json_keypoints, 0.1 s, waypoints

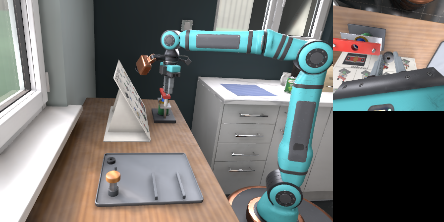R 585 -257 177, 0 1 -100, -34 94 1, 28. Camera 784 800 473, -17 -92 -35, -98 16 8
{"arm": {"points": [585.0, -257.8, 297.4, 593.2, -279.3, 177.2, 577.1, -234.3, 177.6]}}

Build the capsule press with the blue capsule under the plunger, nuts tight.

{"arm": {"points": [583.9, -278.6, 304.6, 588.8, -287.3, 184.6, 579.6, -269.5, 184.6]}}
